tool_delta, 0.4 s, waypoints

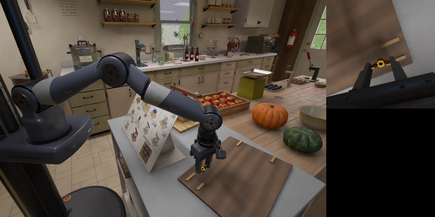R 152 475 448, 0 100 0, -84 0 -54, 42. Base. Camera 541, -1 43 90, 100 1 0

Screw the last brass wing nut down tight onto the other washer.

R515520357500500477495 B500500500
